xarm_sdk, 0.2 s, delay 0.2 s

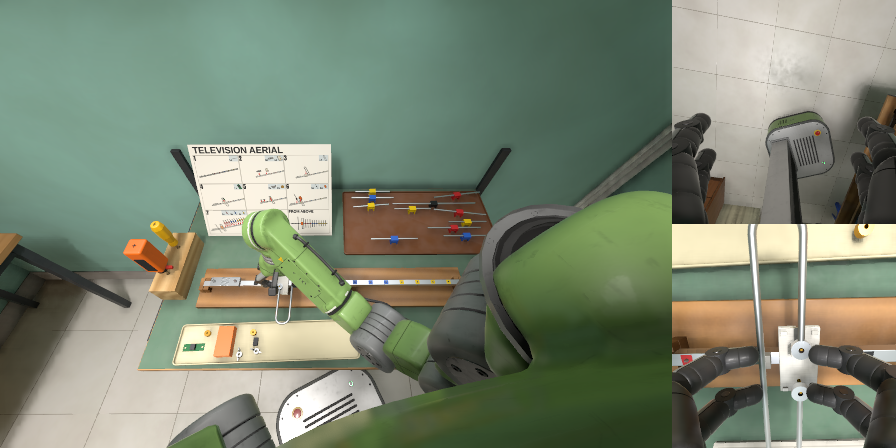R 418 -25 71, 0 1 -100, 41 91 0, 39, tips 19 -27 131, 18 28 131, -18 27 131, -18 -27 131. L 19 541 134, 0 0 -100, 96 -28 0, 126, tips 18 74 147, 18 -74 147, -18 -74 147, -18 74 147. Base. Head -25 55. Camera 97 -29 760, 52 -24 -82, -42 -91 0
right.set_servo_cartesian([418.5, -25.3, 70.8, 179.8, -0.2, 155.8])
right.set_gripper_position(260)
right.move_thumb(18.6, -27.0, 131.0)
right.move_index(18.4, 27.6, 130.9)
right.move_middle(-18.4, 26.8, 130.8)
right.move_ring(-18.4, -26.5, 130.6)
left.set_servo_cartesian([19.4, 541.1, 134.0, -179.9, -0.1, 73.7])
left.set_gripper_position(850)
left.move_thumb(18.4, 74.0, 146.6)
left.move_index(18.4, -74.1, 146.5)
left.move_middle(-18.4, -74.1, 146.5)
left.move_ring(-18.4, 74.1, 146.5)
base.move(0.0, 0.0, 0.0)
head.move(-25.0, 55.1)

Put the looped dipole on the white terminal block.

right.set_servo_cartesian([418.7, -25.7, 62.4, 179.7, -0.1, 155.8])
right.set_gripper_position(159)
right.move_thumb(18.6, -21.0, 128.1)
right.move_index(18.4, 19.5, 128.6)
right.move_middle(-18.4, 18.8, 127.7)
right.move_ring(-18.4, -19.5, 128.5)
left.set_servo_cartesian([19.5, 541.3, 134.2, -179.9, -0.2, 73.7])
base.move(0.1, 0.0, 0.0)
